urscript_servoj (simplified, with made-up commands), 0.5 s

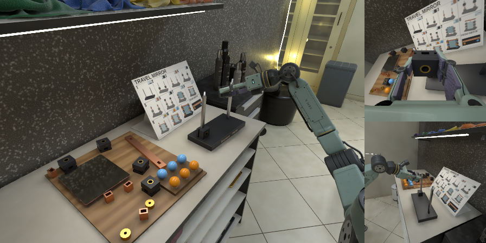R joints 83 75 -43 84 -86 74 2, 759 -399 255, 87 25 -43, 7 -91 -40, 49. Torso joints 618. Base. Camera 377 434 625, 51 -70 -50, -80 -59 1
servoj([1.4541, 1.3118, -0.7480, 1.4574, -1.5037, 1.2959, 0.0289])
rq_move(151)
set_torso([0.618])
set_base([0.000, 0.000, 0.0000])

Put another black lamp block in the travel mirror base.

servoj([1.4274, 1.3217, -0.6871, 1.2705, -1.5996, 1.0681, -0.3163])
rq_move(176)
